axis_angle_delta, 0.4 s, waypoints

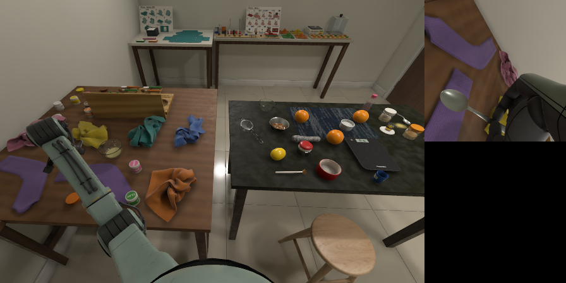R 622 538 117, 47 -15 -87, 29 96 -1, 0, tips 22 45 129, 25 64 130, 8 53 80, -13 50 72. Base. Head 0 44. Camera 112 0 666, 72 0 -70, 0 -100 0

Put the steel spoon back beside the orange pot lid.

position: -9.4 6.1 -6.6; rotation: 0.21 0.92 0.32 27.8; gripper: 0.0; thumb: 0.2 0.4 -0.2; index: 0.0 -0.2 -0.1; middle: 0.0 0.0 0.0; ring: 0.0 -0.1 0.0
